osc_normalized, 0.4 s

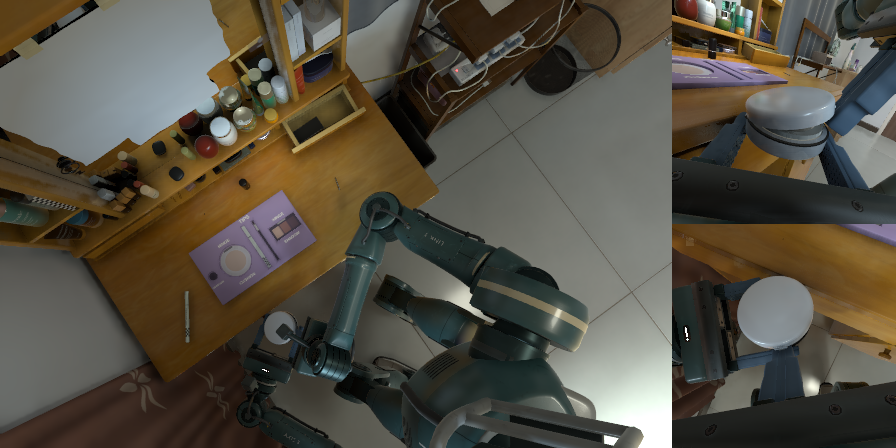R 368 35 29, 37 5 -93, 12 -99 -1, 0. L 412 35 -5, 9 -100 -2, -99 -10 3, 72. Base. Camera 358 -130 1097, 4 -10 -99, -91 -43 1

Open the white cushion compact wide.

[0.000, 0.000, 0.003, 0.000, 0.000, 0.000, 1.00, 0.000, 0.000, 0.000, 0.000, 0.000, 0.000, -0.14, 0.003, 0.000, 0.000]
